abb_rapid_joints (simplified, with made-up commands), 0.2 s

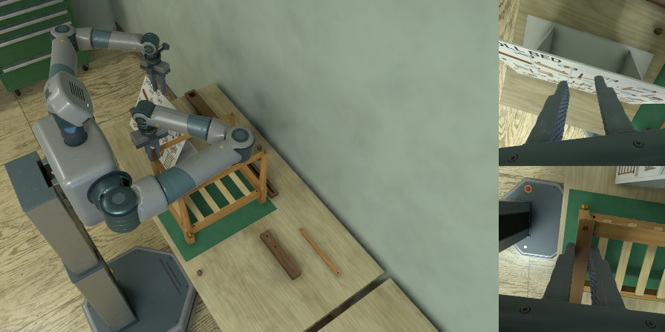R joints 86 -1 -85 133 -92 93 43, 292 86 1144, -1 7 -100, 100 0 -1, 19. L joints 80 76 -86 111 -94 85 -115, 502 478 1081, 0 0 -100, 48 -88 0, 36. Torso joints 876. Base. Camera 13 -954 2448, 35 49 -80, 83 -56 2
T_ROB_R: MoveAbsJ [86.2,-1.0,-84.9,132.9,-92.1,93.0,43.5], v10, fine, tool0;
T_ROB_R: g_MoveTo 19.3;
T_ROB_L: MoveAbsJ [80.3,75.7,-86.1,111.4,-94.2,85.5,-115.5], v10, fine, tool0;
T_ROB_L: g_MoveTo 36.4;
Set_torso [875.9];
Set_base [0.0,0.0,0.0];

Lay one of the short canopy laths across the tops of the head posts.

T_ROB_R: MoveAbsJ [86.1,-0.6,-85.0,133.3,-92.1,92.9,43.4], v10, fine, tool0;
T_ROB_R: g_MoveTo 0.0;
T_ROB_L: MoveAbsJ [80.3,75.7,-86.1,111.4,-94.2,85.5,-115.4], v10, fine, tool0;
Set_base [0.0,0.1,0.0];
